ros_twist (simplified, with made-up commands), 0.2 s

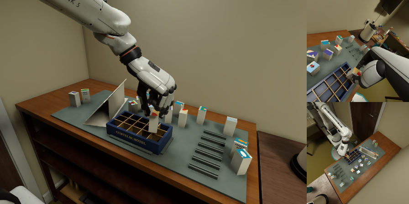R 513 -65 146, 2 5 -100, 34 -94 -4, 11, tips 21 43 176, 22 89 178, 9 63 90, -14 59 81, -31 59 73. Base. Camera 80 -277 436, 79 40 -46, 47 -88 5

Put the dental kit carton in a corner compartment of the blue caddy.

twist: {linear: {x: 0.056, y: 0.148, z: 0.002}, angular: {x: 0.12, y: -0.02, z: 1.20}}
gripper: {position: 0.000}
thumb: {thumb_x: 0.000, thumb_y: 0.000, thumb_z: 0.000}
index: {index_x: 0.000, index_y: 0.000, index_z: 0.000}
middle: {middle_x: 0.000, middle_y: 0.000, middle_z: 0.000}
ring: {ring_x: -0.002, ring_y: 0.007, ring_z: -0.006}
little: {little_x: 0.000, little_y: 0.000, little_z: 0.000}
cmd_vel: {linear: {x: 0.000, y: 0.000}, angular: {z: 0.00}}
